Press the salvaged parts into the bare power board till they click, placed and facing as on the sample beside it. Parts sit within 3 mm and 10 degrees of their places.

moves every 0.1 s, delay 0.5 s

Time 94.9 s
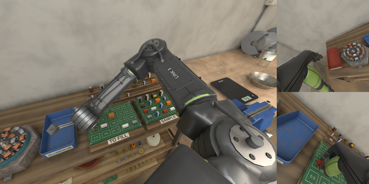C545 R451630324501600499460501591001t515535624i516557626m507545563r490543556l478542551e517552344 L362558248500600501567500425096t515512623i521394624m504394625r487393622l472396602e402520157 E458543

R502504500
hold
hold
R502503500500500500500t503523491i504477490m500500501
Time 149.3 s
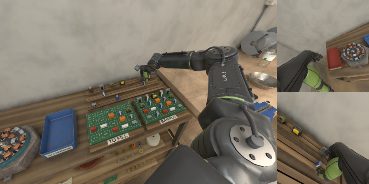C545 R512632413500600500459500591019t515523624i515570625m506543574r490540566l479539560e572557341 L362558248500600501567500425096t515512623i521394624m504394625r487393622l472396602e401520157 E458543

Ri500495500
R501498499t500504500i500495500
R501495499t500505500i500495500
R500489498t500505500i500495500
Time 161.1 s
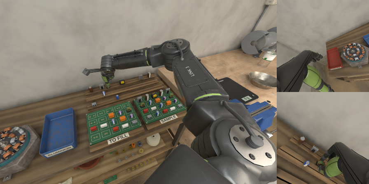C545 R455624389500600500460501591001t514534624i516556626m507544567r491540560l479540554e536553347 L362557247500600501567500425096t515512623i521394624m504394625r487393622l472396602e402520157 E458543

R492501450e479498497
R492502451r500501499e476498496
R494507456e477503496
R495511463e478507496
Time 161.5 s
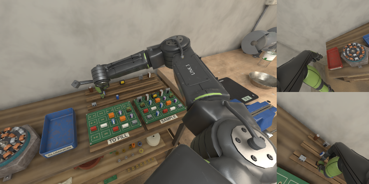C545 R451624367500600500460500592001t515534624i516556626m507544564r491541558l479541552e534550347 L362557248500600501567500425096t515512623i521394624m504394625r487393622l472396602e402520157 E458543

R497510475
R499507485
R501504493
hold
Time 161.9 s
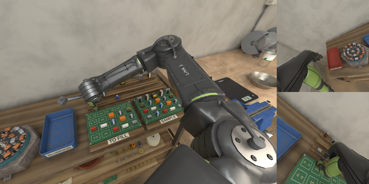C545 R448625346501600500460500592002t515534624i516556626m507545563r490542557l478542551e526550346 L362557248500600501567500425096t515512623i521394624m504394625r487393622l472396602e402520157 E458543

R501499500
hold
R501499500500500501500
R501501502500503502500
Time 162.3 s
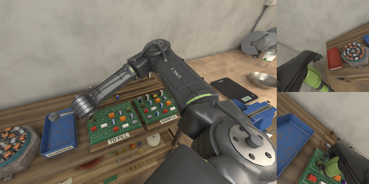C545 R446629334501600500460501592002t515534624i516556626m507545563r490542556l478542551e520553345 L362558248500600501567500425096t515512623i521394624m504394625r487393622l472396602e402520157 E458543

R502503503499505503500
R501503502
R501502501
R501503500
R502503499
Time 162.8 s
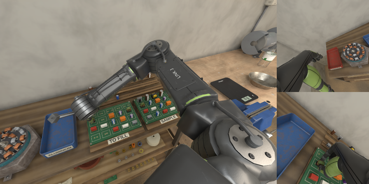C545 R446630333500600500460501592002t515534624i516556626m507545563r490542556l478542551e519553344 L362558248500600501567500425096t515512623i521394624m504394625r487393622l472396602e402520157 E458543

R502502499
hold
hold
hold
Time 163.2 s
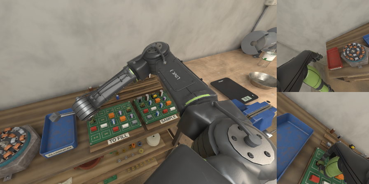C545 R446631334498600499464501593002t515534624i516556626m507545563r490542556l478542551e519555345 L362558248500600501567500425096t515512623i521394624m504394625r487393622l472396602e402520157 E458543

R501500500501500500500t503522492i504477490m500500501r500501500l500500501
R501501500t505533484i507467481
R502504500501499500500t505534484i507467481
R502506500t506535483i507466480
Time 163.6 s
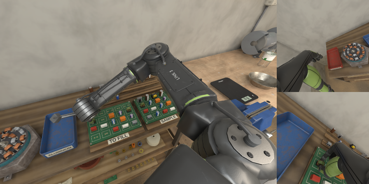C545 R446632334498600499464501593002t515534624i516556626m507545563r490542556l478542551e519556345 L362558248500600501567500425096t515512623i521394624m504394625r487393622l472396602e402520157 E458543

R502508500m500500499
R502511500
R502514500
R502516501t504534484l500500499
hold
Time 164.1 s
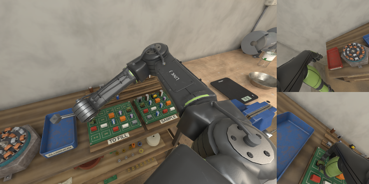C545 R446633334498600500463499593001t515534624i516555625m507545563r490543556l478542551e519556345 L362558248500600501567500425096t515512623i521394624m504394625r487393622l472396602e402520157 E458543

R502514501
R502508501e497500499 Le501500500
R502502501
R502499501
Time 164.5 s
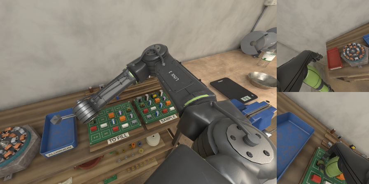C544 R445633335497600501463498593000t515535624i516555625m507545563r490543556l478542551e518557345 L362558248500600501567501425096t515512623i521394624m504394625r487393622l472396602e401520158 E458543

R502497501
R502496501
hold
hold
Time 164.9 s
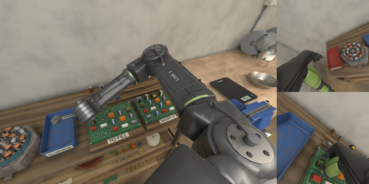C544 R445633335497600501463498593000t514534624i516555625m507545563r490543556l478542551e518556345 L362558248500600501567501425096t515512623i521394624m504394625r487393622l472396602e401520158 E458543

hold
R502498499501501500500t503527489i505473487
R502499498501501501500t501510497i502490496
Rt500499500i500501500
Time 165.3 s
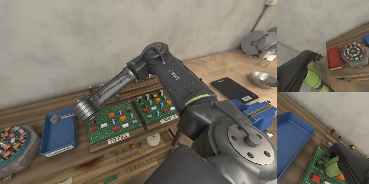C545 R446632334499600500463500593001t515534624i516555625m507545563r490543556l478542551e519555344 L362557248500600501567500425096t515512623i521394624m504394625r487393622l472396602e402519157 E458543

Rt500496500i499503500
Rt500494500i499504499
Rt500488500i499513499m500499505r500499502l501498504
R502496500t500492501i499514499m500499504r500498506l500499503
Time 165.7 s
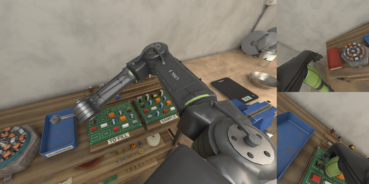C545 R446632334498600501464499593001t515534624i516556626m507545563r490543556l478542551e519555344 L362557248500600501567500425096t515512623i521394624m504394625r487393622l472396602e402519157 E458543

R502491500t500496500i499509500m499499508r500499504l501498506
R501484502i500502500m499500506l500499503
R501481505m500500506r500500502l500500502
R502484514i500498500m500500502l500500502
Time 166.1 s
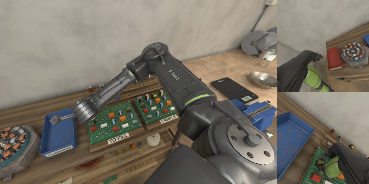C545 R446632334498600501464498593008t515529624i516560625m507545563r490543556l478542551e519555344 L362557248500600501567500425096t515512623i521394624m504394625r487393622l472396602e402519157 E458543

R503491525500500499500m500500502e511491502
R503495538500499499500m500500502r500500502
R504498547l501500502
R504499552500498500500r500500502
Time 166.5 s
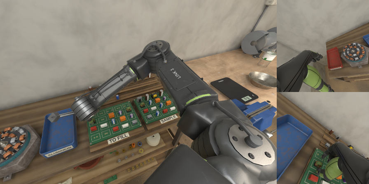C545 R446628334498600501464498593019t515524624i515571625m506543571r490541561l478539556e520554345 L362557248500600501567500425096t515512623i521394624m504394625r487393622l472396602e402519157 E458543

R504499554
R505500555499499499500r500499501e507501501
R505502553499499499500r500499501
R504506547500499500500
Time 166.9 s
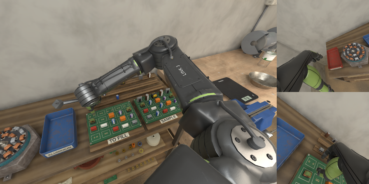C545 R447624347499600501463499593018t515524624i515570625m506543574r490541563l478539558e525550346 L362557248500600501567500425096t515512623i521394624m504394625r487393622l472396602e402519157 E458543

R503510539501499500500
R502511527501499500500
R502507516
R502503506
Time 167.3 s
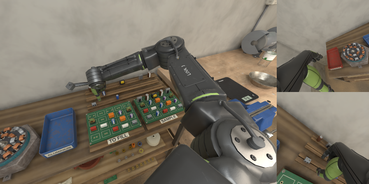C545 R448624370500600499461501592018t515524624i515570625m506543574r490541565l479539559e530551346 L362557248500600501567500425096t515512623i521394624m504394625r487393622l472396602e402519157 E458543

R501500501
hold
hold
R501506499t500504500i500496500
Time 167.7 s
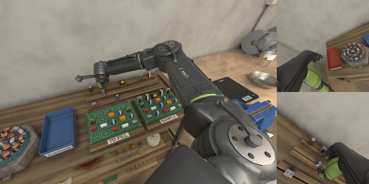C545 R448629385500600499460501591018t515524624i515570625m506543574r490540566l479539559e530554346 L362557248500600501567500425096t515512623i521394624m504394625r487393622l472396602e402519157 E458543

R501512499
R501511499i500496500
R500506499t500503500i500496500
Rt500503500i500496500
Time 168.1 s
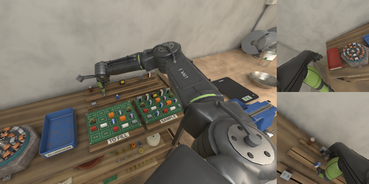C545 R448629386500600500459500591018t515524624i515570625m506543574r490540566l479539559e529555347 L362557247500600501567500425096t515512623i521394624m504394625r487393622l472396602e402519157 E458543

R501500499i500496500
Rt500503500i500496500
Rt500503500i500496500
Rt500503500i501495500
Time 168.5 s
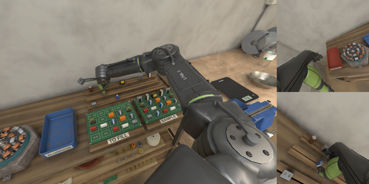C545 R448633386500600500460500591012t515527624i515566625m507543574r490540566l479539559e529557346 L362557248500600501567500425096t515512623i521394624m504394625r487393622l472396602e402519157 E458543

R501498500t500503500i501495500
R501495499i500497499e496496500
R501491499t501507498i501493497m500500498r500500498l500500498
R502486495t501512496i502489495m500500497r500500497
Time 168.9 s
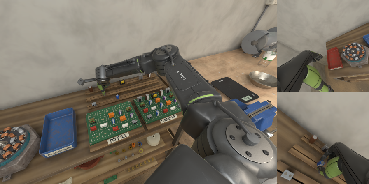C545 R448634386500600500460500591007t515531624i515561625m506543574r490540566l479539559e528558347 L362557247500600501567500425096t515512623i521394624m504394625r487393622l472396602e402519157 E458543

R504485490m500500497l501500497
R504487481t501513496i502488496m500500497r500500497
R506494472m500500497r500500497l501500498
R507498463m500500497l500500498e506493500
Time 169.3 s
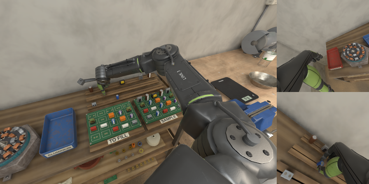C545 R448633386500600500460500591005t515531625i516559626m506543574r490540566l479539559e528558346 L362557247500600501567500425096t515512623i521394624m504394625r487393622l472396602e402520157 E458543

R508499457499500499500i502487496m500500497r500500497l500500498
R510499454t502513496m500500497l500500498
R509498454m500500497r500501497l500501498
R509500454m500500497l500501498
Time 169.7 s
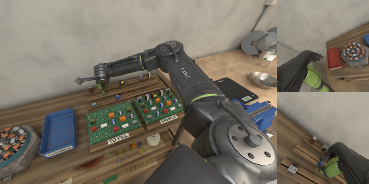C545 R449629380500600500460500591003t515533624i516558625m507544571r490540562l479539556e531555347 L362558247500600501567500425096t515512623i521394624m504394625r487393622l472396602e402520157 E458543

R508501455500500500500e495500500
R507501460m500501498r499501499l500501498e494499500
R506501467e491498499
R506502477e493502499
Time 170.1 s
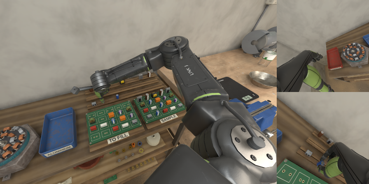C545 R453627361501600499460501591003t515533624i516558625m507544567r491540559l479540554e534551347 L362556248500600501567500425096t515512623i521394624m504394625r487393622l472396602e402519157 E458543

R504500486m500501499r500501499e497502500
R502500493e498501500
hold
hold
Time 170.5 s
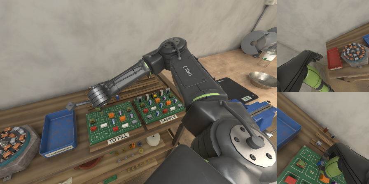C545 R456629343501600500460500591003t515533624i516558625m507544564r490541557l479541551e533552347 L362557248500600501567500425096t515512623i521394624m504394625r487393622l472396602e402519157 E458543

hold
R501500500500503501500
R501502501500506501500
R501503500500505500500
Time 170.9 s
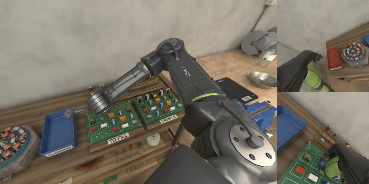C545 R457629338501600500460501591004t515533624i516558625m507545563r490542556l478541551e531552347 L362558248500600501567500425096t515512623i521394624m504394625r487393622l472396602e402519157 E458543

R502503500
R502504500
R502505500
R502505500t503514496r500501500
hold
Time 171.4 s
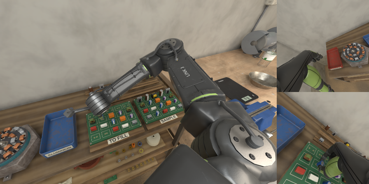C545 R457630338500600500463501593004t515533624i516558625m507546563r490542556l478541551e530553347 L362557248500600501567500425096t515512623i521394624m504394625r487393622l472396602e402519157 E458543

hold
R502504500500502501500t503517494i502484493m500499500
R503505500500503501500t505527488i505474487m500499501l500500501
R503506499t506533484i507468483m500499500
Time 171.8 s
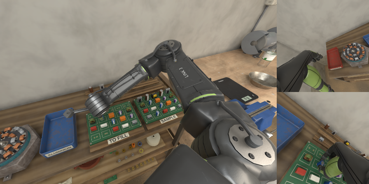C545 R457631339500600500465500594004t515533624i516558625m507546563r490542556l478541551e529554347 L362557248500600501567500425096t515512623i521394624m504394625r487393622l472396602e402519157 E458543

R503508499500501500500t506533484
R503510500i507468483m500500499
R503512500l500500499
R503513500
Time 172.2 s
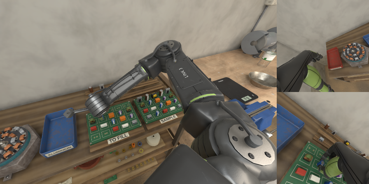C545 R457631339500600500466500594003t515533624i516558625m507545563r490543556l478541551e529554347 L362557248500600501567500425096t515512623i521394624m504394625r487393622l472396602e402519158 E458543

R504514500t505532485i507467482
R503512500
R503511500
R503508500
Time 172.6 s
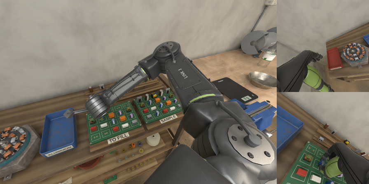C544 R457632339498600501468499595001t515535623i516558625m507544563r490543556l478541552e529555347 L362557248500600501567501425096t515512623i521394624m504394625r487393622l472396602e402519158 E458543

R503504501
R503503500
R503504500
hold
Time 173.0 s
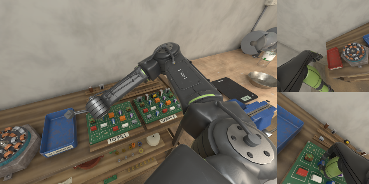C544 R456633339498600501468499595002t514534623i516558625m507545563r490543556l478541551e528556348 L362557248500600501567501425096t515512623i521394624m504394625r487393622l472396602e401519158 E458543

hold
R503504499500500501500t502517494i503482493
R503503498501500502500t500499500i500499500e500501500
Rt500498500i500502500e499498500
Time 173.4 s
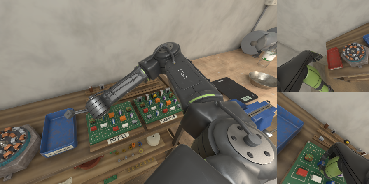C545 R457632339499600500468499595002t514534623i516558625m507545563r490543556l478541551e529556347 L362557248500600501567500425096t515512623i521394624m504394625r487393622l472396602e402519158 E458543

Rt500496500i499504500
R502500499t500490500i499511499m500500502r500499502l500499501
R502496499t501486501i500515500m500497504r500500504l501498505
R502493499t501491501i500511500m500499507r500499504l501499504
R501490500i500505500m500500506r500497504l501498504
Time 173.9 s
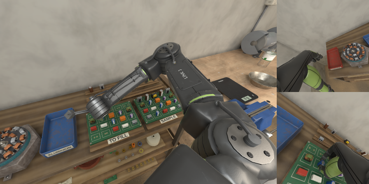C545 R457632338497600501468498595003t514533623i516558625m507545563r490543556l478541551e529556347 L362557248500600501567500425096t515512623i521394624m504394625r487393622l472396602e402519158 E458543

R498483505m499501506r500498504l500499504
R495479510i500499500m499500505r500499505
R491482519500499500500l500501503
R487488528500498500500l501500502
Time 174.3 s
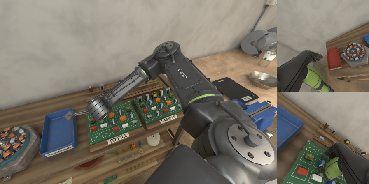C545 R457633338497600501468498595017t514524624i515569625m507544565r490542558l478540552e529555347 L362557248500600501567500425096t515512623i521394624m504394625r487393622l472396602e402519157 E458543

R482494536500498499500l501500501e495496499
R479498542499498499500e489497498
R477499544499498499500
R477499545500498500500
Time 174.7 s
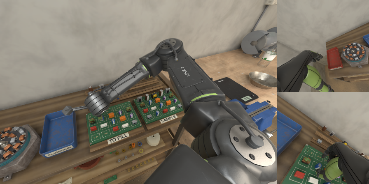C545 R456627340497600501468498595023t515520624i515574625m506543572r490540564l478538558e530552347 L362557248500600501567500425096t515512623i521394624m504394625r487393622l472396602e402519157 E458543

R477499545500498500500
R477499544500498500500
R477499544500497500500e472507493
R477501543500498499500
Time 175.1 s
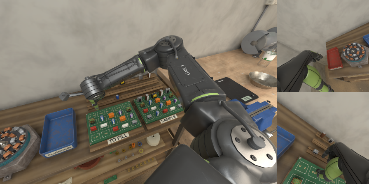C545 R448624354498600500465499594023t515520624i515574625m506543574r490540566l479539559e528550346 L362557248500600501567500425096t515512623i521394624m504394625r487393622l472396602e402519157 E458543

R480504538501498499500
R484509531
R489509522500499500500
R494506512
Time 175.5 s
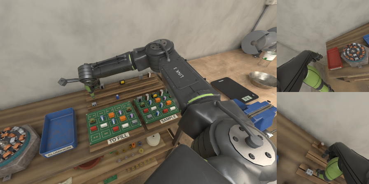C545 R437623374499600499463501593023t515520624i515574625m506543574r490540566l479539559e521553345 L362557248500600501567500425096t515512623i521394624m504394625r487393622l472396602e402519157 E458543

R499503505
hold
hold
hold
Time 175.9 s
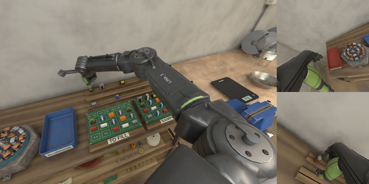C545 R428625390501600499460501592023t515520624i515574625m506543574r490540566l479539559e508559340 L362557247500600501567500425096t515512623i521394624m504394625r487393622l472396602e402519157 E458543

R501507499501500501500t500505500i500496500
R500514499
R501514499t500505500i500496500
R501508500t500504500i500496500
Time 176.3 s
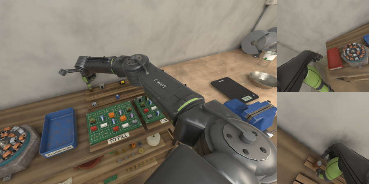C545 R426627394501600499459502591023t515520624i515574625m506543574r490540566l479539559e503562337 L362557247500600501567500425096t515512623i521394624m504394625r487393622l472396602e403519157 E458543

Rt500504500i500496500
Rt500504500i500496500
Rt500504500i500496500
Rt500504500i500496500
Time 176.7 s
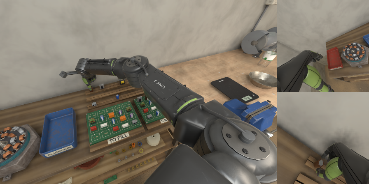C545 R426630394500600499459501591019t515523624i515571625m506543574r490540566l479539559e503564337 L362557247500600501567500425096t515512623i521394624m504394625r487393622l472396602e402519157 E458543

R502495500t500499500i500495500
R502490499500499500500t500503499i500496499
R503482497500495500500t501509497i501492497m500501498r500500498l500501498
R505477494500490500500t501516496i501488496m500500497r500500497
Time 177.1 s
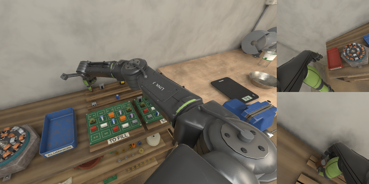C545 R425632394500600500459500591012t515528624i516567625m506543574r490540566l479539559e502566336 L362557247500600501567500425096t515512623i521394624m504394625r487393622l472396602e402519157 E458543

R508480490500481500500t501515496l501500497e525484512
R510486485500471500500i502488496m500500497r500500497l501500498
R512493481500464500500i502487496m500500497r500500497l501500498
R514498478499459500500m500500497l500500498
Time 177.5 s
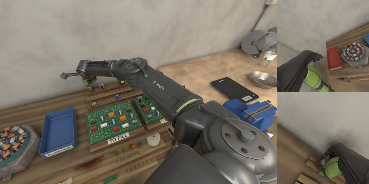C545 R426630394500600500459500591010t515528625i516564626m506543574r490540566l479539559e503565337 L362557247500600501567500425096t515512623i521394624m504394625r487393622l472396602e402519157 E458543

R515500477499457500500m500500497r500500497l500500498
R514500477499457501500
R514500477499455500500m500500497r500501497l500501498
R515500476499453500500
